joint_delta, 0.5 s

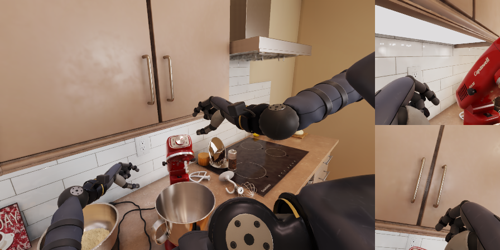R joints 132 -8 -87 109 36 -71 129, 345 293 514, 41 70 -58, 68 19 71, 29, tips 15 16 125, 15 77 126, 6 44 74, -10 40 66, -21 39 60. L joints 137 124 -119 97 130 -49 -23, 420 541 283, 54 -59 -60, -82 -23 -52, 32, tips 15 -14 125, 15 -79 126, 6 -44 74, -10 -40 66, -22 -39 60. Torso joints 814. Camera -154 283 650, 96 8 -28, 7 -100 -5

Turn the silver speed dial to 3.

done
